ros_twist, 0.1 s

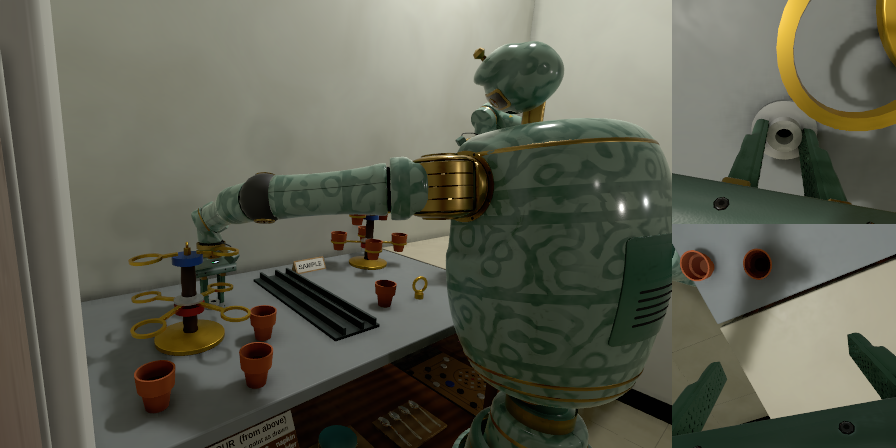R 454 -298 317, 1 0 -100, 100 0 1, 110. L 569 519 17, 0 -1 -100, -17 99 -1, 29. Base. Camera -361 701 408, 85 -49 -20, -49 -87 4

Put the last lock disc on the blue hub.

right_twist: {linear: {x: 0.000, y: 0.000, z: 0.000}, angular: {x: 0.00, y: 0.00, z: 0.00}}
right_gripper: {position: 0.110}
left_twist: {linear: {x: 0.003, y: 0.000, z: 0.026}, angular: {x: 0.00, y: 0.00, z: 0.00}}
left_gripper: {position: 0.000}
cmd_vel: {linear: {x: 0.000, y: 0.000}, angular: {z: 0.00}}
